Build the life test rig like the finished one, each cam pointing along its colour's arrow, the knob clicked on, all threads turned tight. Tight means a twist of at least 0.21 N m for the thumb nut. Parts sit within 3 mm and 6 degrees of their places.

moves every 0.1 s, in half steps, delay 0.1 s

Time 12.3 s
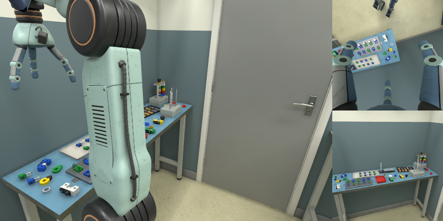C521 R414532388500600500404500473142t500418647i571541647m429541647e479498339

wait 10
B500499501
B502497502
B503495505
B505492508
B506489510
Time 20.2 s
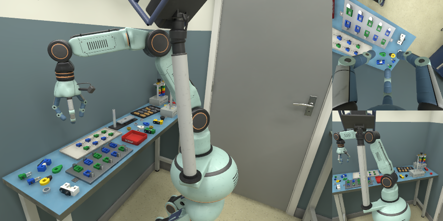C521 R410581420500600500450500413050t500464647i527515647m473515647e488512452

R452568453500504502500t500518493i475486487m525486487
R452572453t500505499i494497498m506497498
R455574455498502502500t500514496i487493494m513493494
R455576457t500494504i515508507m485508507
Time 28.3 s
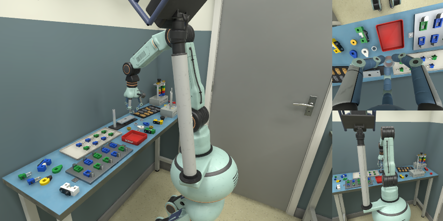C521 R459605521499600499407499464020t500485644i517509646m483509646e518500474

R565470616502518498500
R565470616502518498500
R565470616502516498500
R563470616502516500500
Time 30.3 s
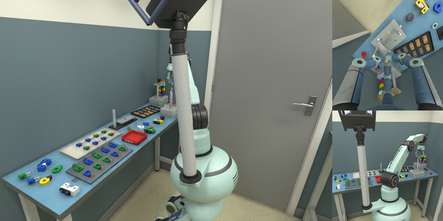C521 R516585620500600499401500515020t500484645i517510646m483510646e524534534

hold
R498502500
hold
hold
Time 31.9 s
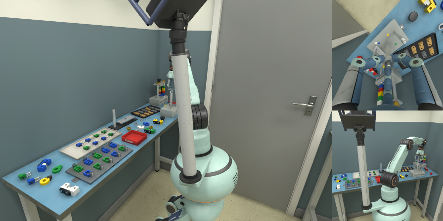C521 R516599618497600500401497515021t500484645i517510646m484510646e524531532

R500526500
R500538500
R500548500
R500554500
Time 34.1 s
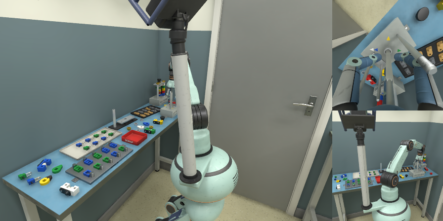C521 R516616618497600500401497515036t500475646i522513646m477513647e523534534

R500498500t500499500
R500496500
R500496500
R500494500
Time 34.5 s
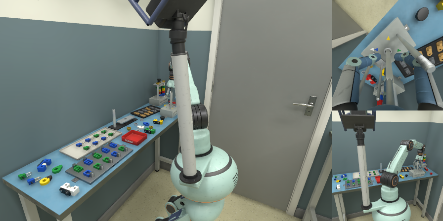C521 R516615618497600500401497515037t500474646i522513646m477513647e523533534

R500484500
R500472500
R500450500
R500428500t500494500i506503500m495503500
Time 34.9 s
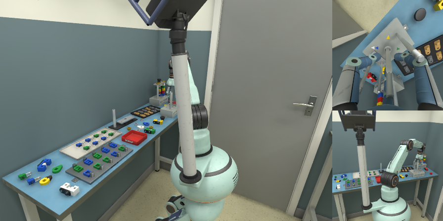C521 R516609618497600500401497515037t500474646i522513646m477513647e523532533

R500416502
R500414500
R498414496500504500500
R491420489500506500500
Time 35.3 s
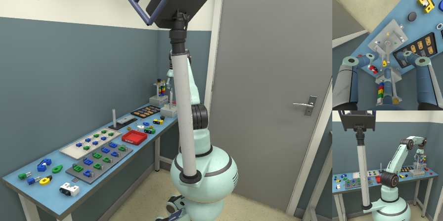C521 R516591618498600501401497516048t500468646i528516646m472516647e524530531

R478448472500508500500
R462482451498510500500
R447520430498514498500
R436548417500516498500
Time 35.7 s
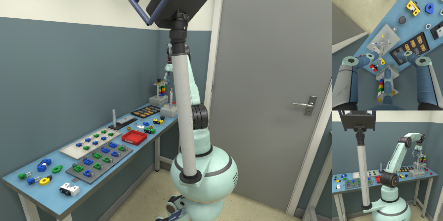C521 R509586608498600500403498524049t500468646i528516646m472516647e521522522

R433562411500516500500
R433568409498518500500
R433568409498518500500
R431570407498518500500
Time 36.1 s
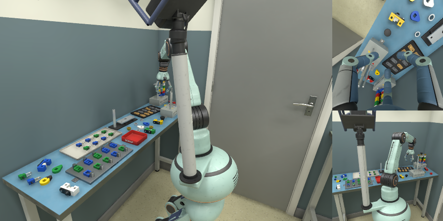C521 R494600589499600500407499537049t500468646i528516646m472516647e515513508

R433568409498518500500
R433570411500516500500
R435574413500516500500
R440576418498518500500
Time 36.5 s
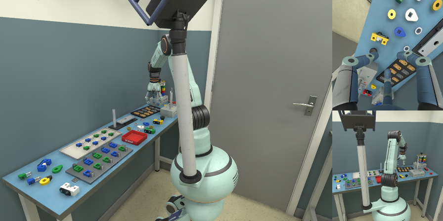C521 R480616569499600501412499548049t500468646i528516646m472516647e510510500

R458576443498516500500
R475576466498512500500
R491562485498508500500
R498546496500506500500
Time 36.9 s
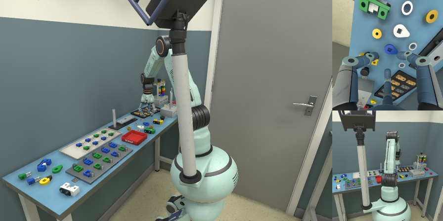C521 R473631560500600500418500557049t500468646i528516646m472516647e505513502

R500530500
R500520500
R500512500
R500506500
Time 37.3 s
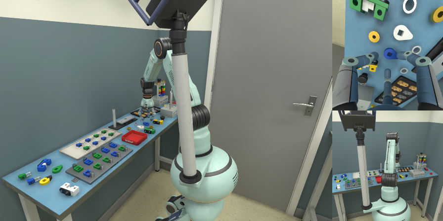C521 R473636560500600500418500558049t500468646i528516646m472516647e503515504

hold
hold
R500504500
R498510500
R494520500
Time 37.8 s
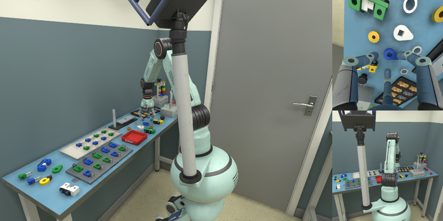C521 R473637560500600500418500558049t500468646i528516646m472516647e503516504

R494528500500498500500
R496532498
R498528498t500505500i496497500m505497500
R500522500t500511500i490494500m510494500
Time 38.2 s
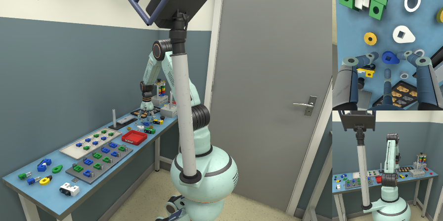C521 R472643560500600500418500557049t500468646i528516646m472516647e500519507

R500514500t500511500m510494500
Rt500501500i498499500m502498499
R500502500t500504498i493496497m508495496
Rt500511495i485492493m516491492
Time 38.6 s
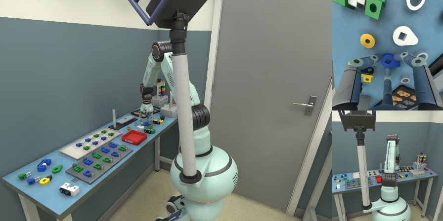C521 R472645560500600500418500557034t500476647i522512647m478512647e500519508

Rt500516493i480489489m521489489
Ri481490490
Rm519490490
R500498500t500513494
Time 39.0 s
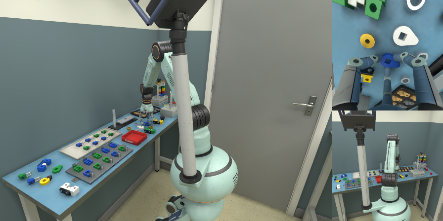C521 R472646560500600500418500557030t500478645i521511646m480511646e500520508

R500488500
R500472500500506500500
R504446506500526500500
R509422511500546500500
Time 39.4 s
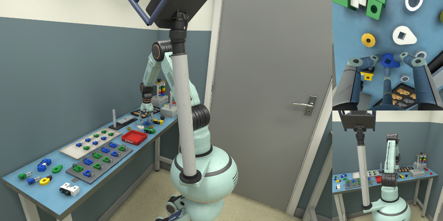C521 R472641560500600500420500560030t500478645i521511646m480511646e502517505

R520406525500564500500
R531396542500578500500
R544398557500584500500
R551410566498582500500
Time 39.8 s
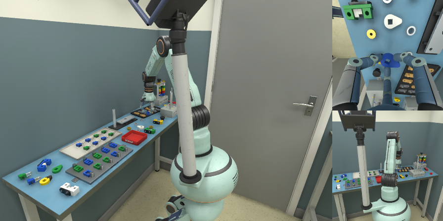C521 R477621567500600500460500591030t500478645i521511646m480511646e509511501

R556416576498582500500
R560426580500582500500
R566430583500584500500
R567436585500582498500
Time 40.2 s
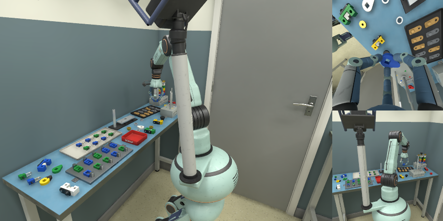C521 R490603583499600500521501598030t500478645i521511646m480511646e514512506

R567438587500580498500
R567438587502582498500
R569440589502584500500
R565446585500578500500
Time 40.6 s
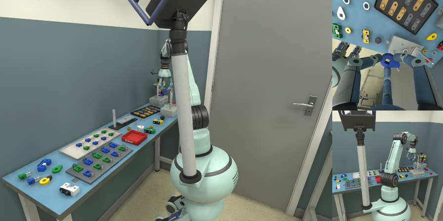C521 R504589602500600500573501568030t500478645i521511646m480511646e519519519

R558456576500568500500
R547472561500556498500
R527498536502540498500
R511520517502528500500m520491490
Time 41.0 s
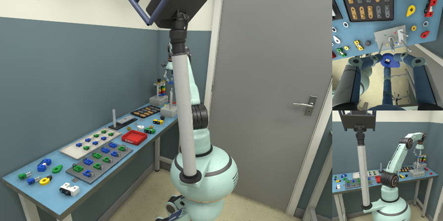C521 R516580616499600499596501527030t500478645i521511646m480511646e524531532

R500524504500514500500
R500520500
R498514500
R500506500502500500500
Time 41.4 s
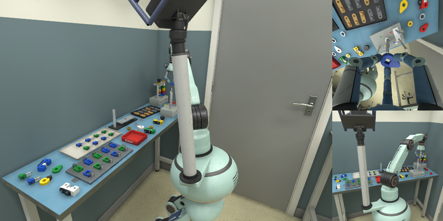C521 R517585617499600499598501518030t500478645i521511646m480511646e524531532

R500502500
hold
hold
R496508502500498500500
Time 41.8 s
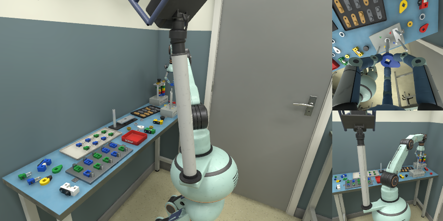C521 R517585618499600500598500518030t500478645i521511646m480511646e524530531

R494516502500496500500
R494520502500496500500
R496522504500496500500
R498524502
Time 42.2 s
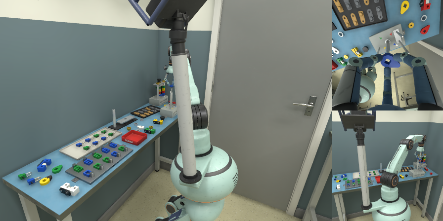C521 R515589618499600500598500521030t500478645i521511646m480511646e523531532

R498524500
R498528500
R500534500
R500534500i481491491
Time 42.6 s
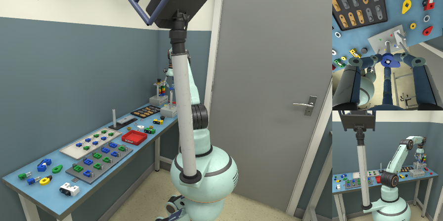C521 R515596618499600500598500521030t500478645i521511646m480511646e523531532

R500528500
R500524500
R500526500
R500536498
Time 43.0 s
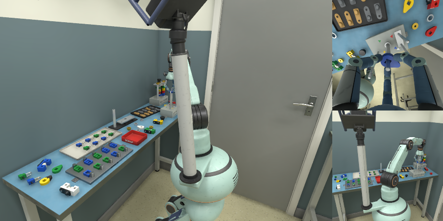C521 R515602618499600500598500521030t500478645i521512646m480511646e523532532

R500548500
R500554500
R500552498
R500540498
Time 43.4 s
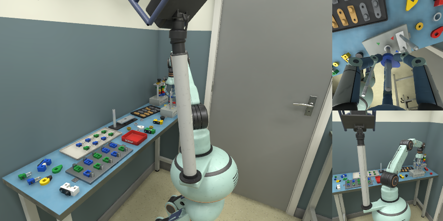C521 R515613618500600500598500521030t500478645i521512646m480511646e522533533

R500526500
hold
hold
hold
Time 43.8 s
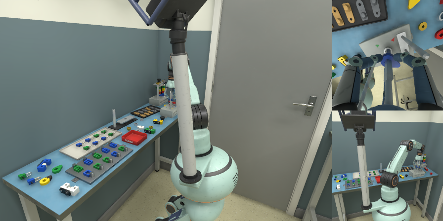C521 R515616618499600500598500521030t500478645i521512646m480511646e522534534

R500500500
Rt500509496i485493493m516492492
Rt500503499i495498498m505497498
R500498500t500499500i501500500m499501500
R500496500t500497500i503502500m497502500
R500496500t500497500
R500496500
R500494500t500498500m498501500
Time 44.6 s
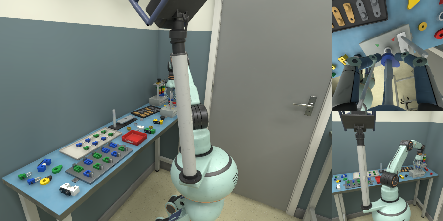C521 R515616618499600500598500521036t500475645i523513646m477513646e522534534

R500484500t500498501i501501501
R500470500t500497501m498501501
R500446500i501501501
R500424500t500495500i504502500m496503500
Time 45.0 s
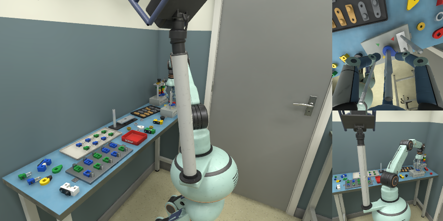C521 R515611618499600500598500521041t500472646i525514647m475514646e522532533

R500412500
R500412500500498500500t500496500m497502500
R493426492500494500500
R480442477500490500500
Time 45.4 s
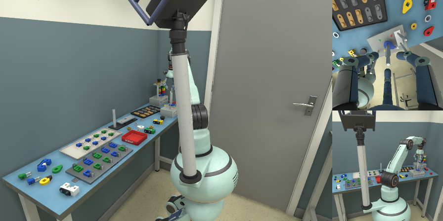C521 R515592618499600501597500522049t500468646i528516647m472516646e523530531

R456470451498482500500
R434492425498476500500
R421510410498472500500
R412518400498468500500
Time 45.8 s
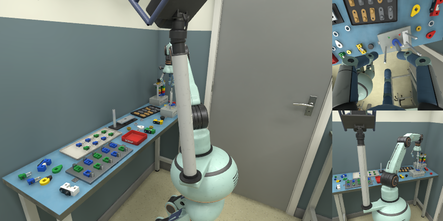C521 R505587606499600500593501536050t500467646i528516647m472517647e518519518

R410522396498466500500
R412524398498466500500
R412524396498466500500
R412522398498468502500
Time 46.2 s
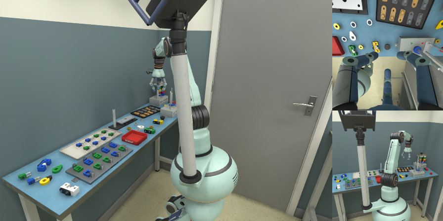C521 R485592583500600499581500559050t500467646i528516647m472517647e512511502

R412522400496468502500
R410524398496466500500
R412524398498466500500
R410524398498468502500
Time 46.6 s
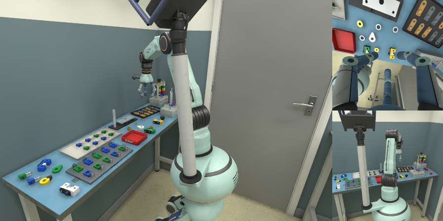C521 R466597561501600498564501577050t500467646i528516647m472517647e509507491

R410524398496468502500
R412524400496468502500
R410524398496466502500
R410524398498466502500
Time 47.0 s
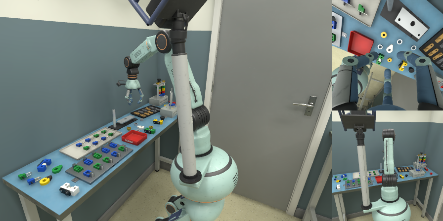C521 R447603539500600497543502590050t500467646i528516647m472517647e504507485

R410524398498468502500
R412524398496468502500
R410524398496466504500
R408524399496466504500
